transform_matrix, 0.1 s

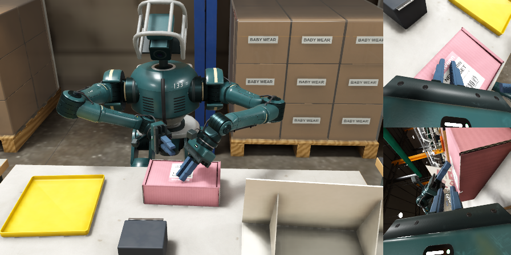R 424 38 107, 87 50 -5, -4 -3 -100, 16. L 566 75 91, 29 -61 -74, -91 -42 -1, 14. Base. Camera 1671 96 827, -89 1 -45, 2 100 -1
right matrix: 0.500 -0.037 0.865 0.424 -0.866 -0.030 0.499 0.038 0.007 -0.999 -0.046 0.107; gripper: 0.016
left matrix: 0.306 -0.908 0.286 0.566 -0.675 -0.419 -0.608 0.075 0.672 -0.007 -0.741 0.091; gripper: 0.014
base: 0.000 0.000 0.000

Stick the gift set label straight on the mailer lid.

right matrix: 0.500 -0.037 0.865 0.425 -0.866 -0.030 0.499 0.038 0.007 -0.999 -0.047 0.107
left matrix: 0.308 -0.908 0.283 0.551 -0.676 -0.418 -0.607 0.075 0.670 -0.005 -0.743 0.101
